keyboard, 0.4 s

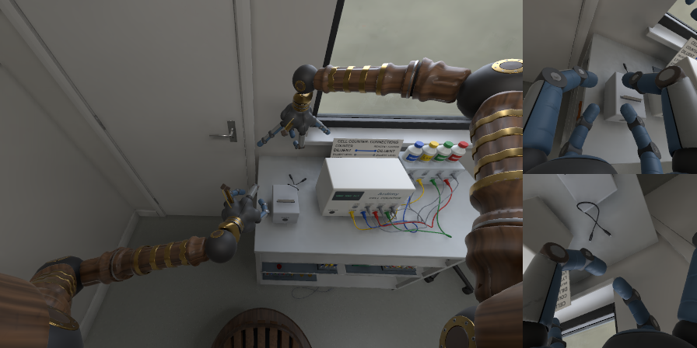R 137 587 669, 0 99 13, -22 -13 97, 21, tips 0 -20 163, 146 0 158, 0 20 163, -146 0 157. L -37 672 440, 23 48 84, 39 -84 37, 56, tips 0 38 179, 38 0 179, 0 -38 179, -38 0 179. Base. Head 0 50. Camera 1755, 0 77 64, 100 0 0

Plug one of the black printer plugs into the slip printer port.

L> x1 B 9 52 0.1
